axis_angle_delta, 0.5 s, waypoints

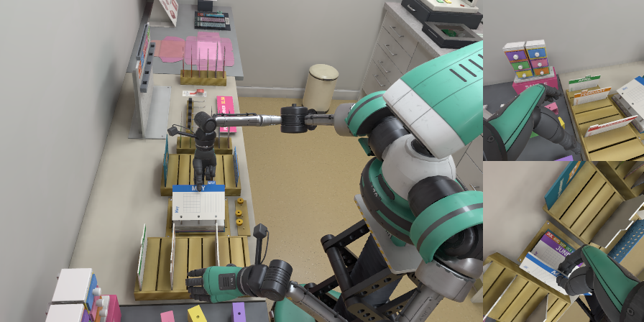R 553 -257 100, 6 77 -64, -5 -63 -77, 0, tips 15 39 124, 23 53 125, 6 52 125, -10 42 56, -22 42 51. L 547 114 171, 0 -56 -83, -100 0 -1, 96, tips 15 12 123, 21 -106 124, 4 -106 125, -13 -107 122, -28 -104 102. Base. Camera 640 632 1001, -18 -73 -65, -98 16 9

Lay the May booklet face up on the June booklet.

right position: -0.3 -1.6 -4.3; rotation: 0.14 -0.36 0.92 1.0; thumb: 0.1 1.4 -0.5; index: -0.2 -0.8 -0.3; middle: -0.1 -0.7 -0.3; ring: 0.0 0.0 0.1; little: 0.0 0.0 0.0
left position: 0.0 0.0 0.0
base: 0.0 0.0 0.0
